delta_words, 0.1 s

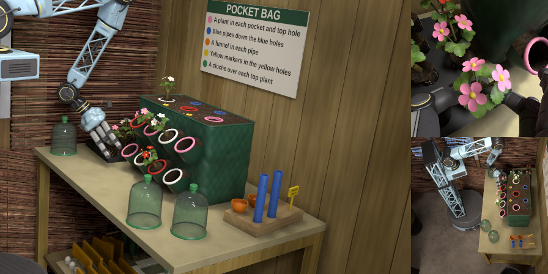R -303 610 1952, 71 71 6, 9 0 -100, 7, tips 0 -18 157, 30 107 170, 0 13 160, -30 103 173. Camera 682, 3 27 96, 99 -11 0

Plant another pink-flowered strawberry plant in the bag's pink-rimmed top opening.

R right 1 up 25 near 2 cw 1 close 7t500503499i500492505m500495497r500506496
